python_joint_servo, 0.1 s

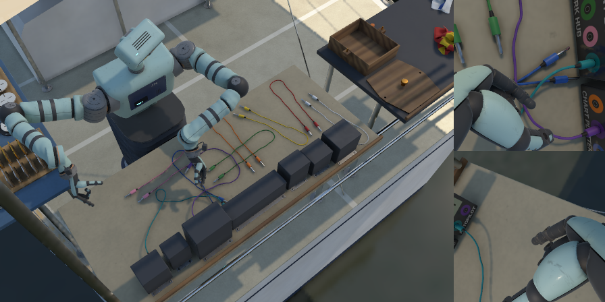R joints 96 131 -79 125 -89 63 -75, 435 -416 221, 56 66 -50, 17 -69 -71, 61, tips 13 -11 103, 13 89 104, 5 37 62. L joints 102 36 -83 103 -148 80 21, 575 -56 100, 70 -63 -33, 0 -47 88, 18, tips 13 -18 104, 13 -61 105, 5 -36 62. Torso joints 170. Base. Camera 1331 -429 1628, -45 31 -84, 61 80 -3
right.servo_j([1.676, 2.293, -1.379, 2.187, -1.547, 1.108, -1.304])
right.gripper.move(0.061)
right.move_thumb(0.013, -0.011, 0.103)
right.move_index(0.013, 0.089, 0.104)
right.move_middle(0.005, 0.037, 0.062)
left.servo_j([1.779, 0.636, -1.453, 1.800, -2.579, 1.396, 0.371])
left.gripper.move(0.018)
left.move_thumb(0.013, -0.018, 0.104)
left.move_index(0.013, -0.061, 0.105)
left.move_middle(0.005, -0.036, 0.062)
torso.move(0.170)
base.move(0.000, 0.000, 0.000)

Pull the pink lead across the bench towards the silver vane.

right.servo_j([1.672, 2.281, -1.399, 2.159, -1.534, 1.094, -1.325])
left.servo_j([1.781, 0.612, -1.456, 1.767, -2.571, 1.393, 0.360])
left.move_middle(0.005, -0.036, 0.063)
base.move(-0.023, 0.037, 0.000)
